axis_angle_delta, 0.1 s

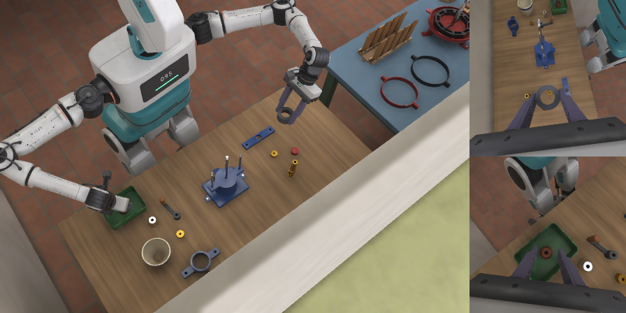R 246 -341 59, -18 29 -94, 84 54 0, 52. L 477 260 285, -5 -34 -94, -99 13 1, 58. Base. Camera 942 -532 1546, -32 37 -87, 70 71 4

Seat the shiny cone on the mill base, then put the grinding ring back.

right position: 2.5 1.0 2.5; rotation: 0.00 0.00 1.00 6.6; gripper: 5.5
left position: 0.0 0.0 0.1; rotation: -0.01 0.99 -0.11 0.1; gripper: 4.8
